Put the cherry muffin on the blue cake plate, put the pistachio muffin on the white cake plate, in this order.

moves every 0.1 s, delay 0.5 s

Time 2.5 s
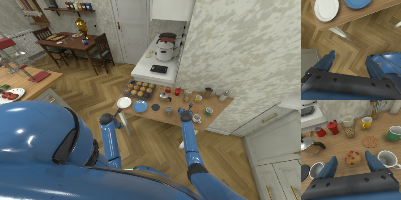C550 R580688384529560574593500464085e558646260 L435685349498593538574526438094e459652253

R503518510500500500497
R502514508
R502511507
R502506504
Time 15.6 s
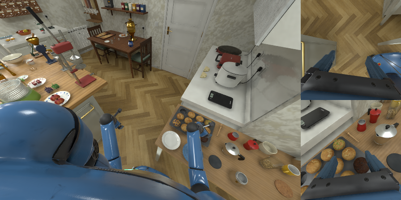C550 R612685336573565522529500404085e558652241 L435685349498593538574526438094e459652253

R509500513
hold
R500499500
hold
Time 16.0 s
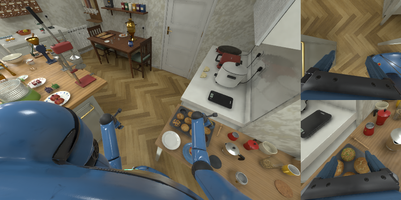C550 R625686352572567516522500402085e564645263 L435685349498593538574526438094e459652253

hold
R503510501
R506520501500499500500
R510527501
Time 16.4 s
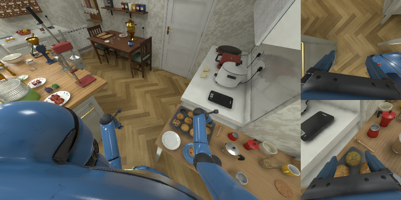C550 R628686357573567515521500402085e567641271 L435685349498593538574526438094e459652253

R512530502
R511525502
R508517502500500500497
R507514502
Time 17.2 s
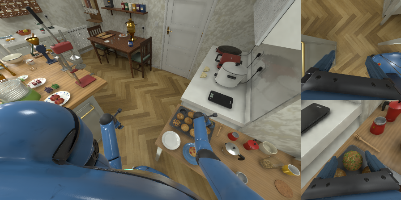C550 R634700358573567516522500402085e570638275 L435685349498593538574526438094e459652253

R500499500500500501497
hold
R500500499500500500497
hold
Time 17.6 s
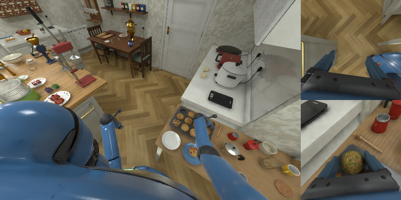C550 R636704359573567516522499402077e572635279 L435685349498593538574526438094e459652253

R500499500500500500497
hold
R500499501500500500497
hold
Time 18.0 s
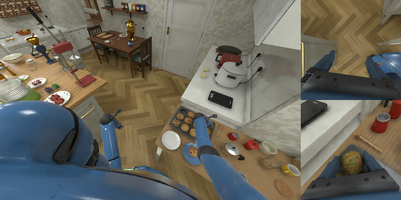C550 R636704359572567516522500402071e572635279 L435685349498593538574526438094e459652253

hold
hold
R500491499501500500497
R500482499501500500496
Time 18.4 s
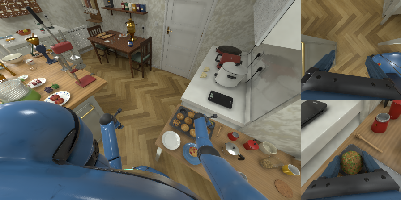C550 R636704359572567516522500402068e572635279 L435685349498593538574526438094e459652253

R499476499500499500500
R498471500
R492465497500496500500
R485461495500493500497
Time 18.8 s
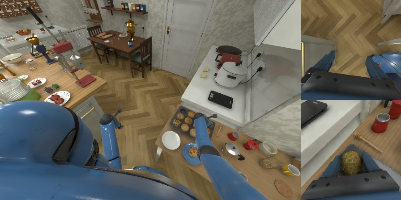C550 R636704359572567516522500402065e572634279 L435685349498593538574526438094e459652253

R472470489500490499496
R461483485500487499508
R454494483500485500500
R453500483500485500508
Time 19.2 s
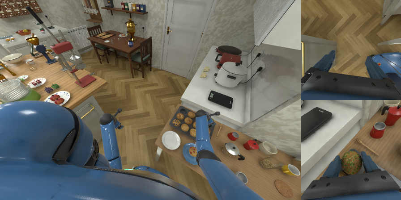C550 R635692359572567517523500403063e570638274 L435685349498593538574526438094e459652253

R453502483500484500500
R453503484500483500500
R453503484500483500500
R454503484500483500500
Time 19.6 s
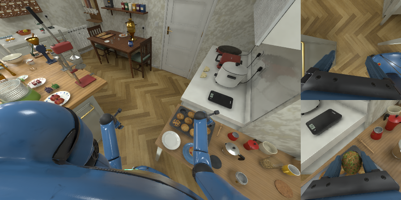C550 R622681354568567530540500408060e564646261 L435685349498593538574526438094e459652253

R455503484500482500500
R456503484500482500500
R456503485500482500500
R457503485500482500500
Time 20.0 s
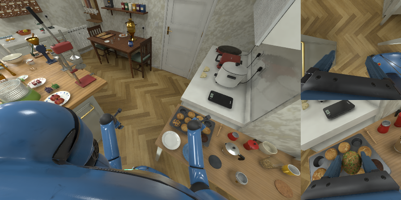C550 R601682346559567545561500421059e558651243 L435685349498593538574526438094e459652253

R458503485500483501500
R458504485500483501508
R458508485500482500500
R459513485500482500500
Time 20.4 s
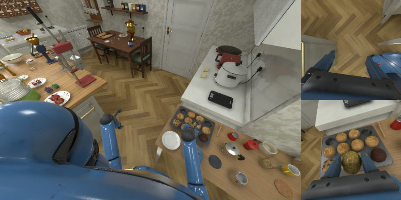C550 R584682340547567558578500437059e556653227 L435685349498593538574526438094e459652253

R463521487500484501500
R469527489500486501500
R479526492500491501500
R489521495500496500500
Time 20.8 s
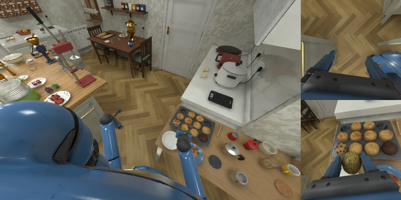C550 R563684333528567569593500462059e557652215 L435685349498593538574526438094e459652253

R495512498
hold
hold
R501500500
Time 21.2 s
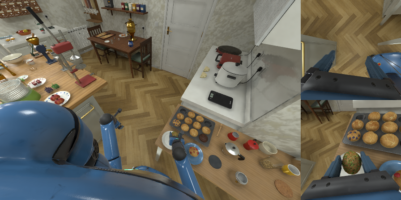C550 R548693328512567573599500483058e560651207 L435685349498593538574526438094e459652253

R500501500
R496507499
R493512498500499500500
R495513499
R498511499500501500500
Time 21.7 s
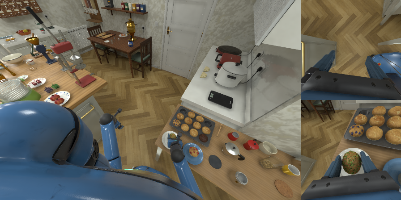C550 R546697327511567574599500485058e561651207 L435685349498593538574526438094e459652253

R500507499
hold
hold
hold
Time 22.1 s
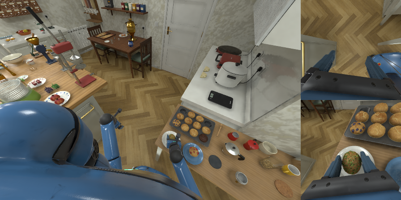C550 R544701326510567574599500486058e562651207 L435685349498593538574526438094e459652253

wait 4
R501500499500500500536
hold
R500500500
hold
hold
R500499500
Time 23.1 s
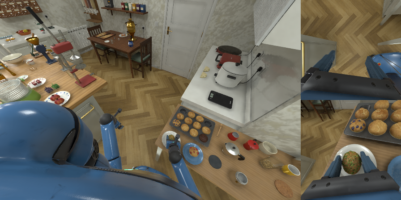C550 R544703326511567574599500485058e562651208 L435685349498593538574526438094e459652253

hold
hold
R500496498
R499489494
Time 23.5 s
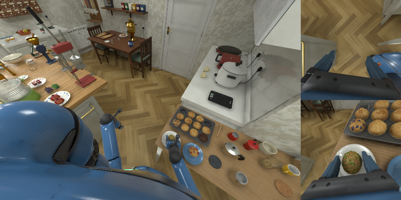C550 R544703326511567574599500485073e562651208 L435685349498593538574526438094e459652253

R498480490
R498472486
R498466483
R497463482
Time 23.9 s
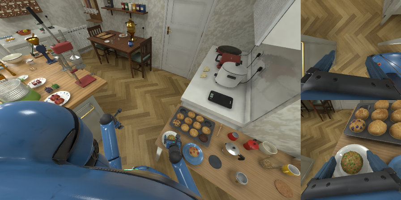C550 R544703326511567574599500485094e562651208 L435685349498593538574526438094e459652253

R497463483
R498466484
R498472487
R498481491
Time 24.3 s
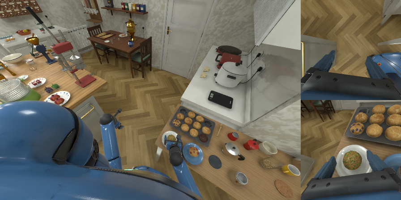C550 R544697323511567574599500485094e564650203 L435685349498593538574526438094e459652253

R499488495
hold
hold
hold
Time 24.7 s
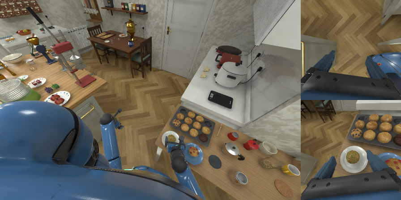C550 R543679314511567574599500485094e568647198 L435685349498593538574526438094e459652253

hold
hold
hold
hold
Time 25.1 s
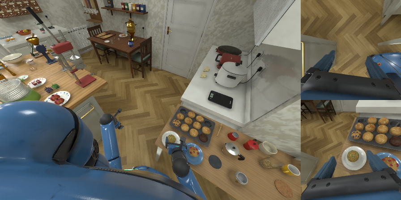C550 R542673311511567574599500485094e570647197 L435685349498593538574526438094e459652253

hold
hold
hold
hold
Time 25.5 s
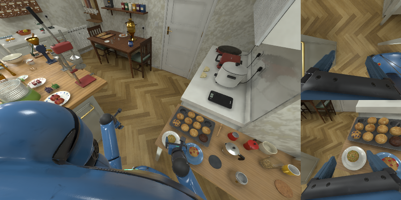C550 R542673311511567574599500485094e570647197 L435685349498593538574526438094e459652253

hold
hold
hold
hold
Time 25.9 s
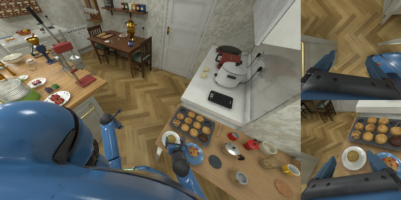C550 R542673311511567574599500485094e570647197 L435685349498593538574526438094e459652253

done
